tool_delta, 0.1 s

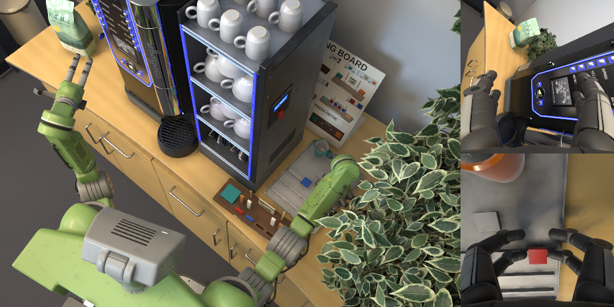R 355 1480 575, 5 100 5, 72 0 -69, 33, tips 18 -24 131, 18 24 130, -18 24 131, -18 -25 131. L -483 1052 785, -9 44 89, 46 -78 43, 126, tips 18 74 147, 18 -74 147, -18 -74 147, -18 74 147. Base. Camera 1493, -1 89 45, 100 2 0

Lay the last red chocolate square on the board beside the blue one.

R500500500500500500497t500503500i500498500m500497500r500503500 L500500500500500500500 B500500500
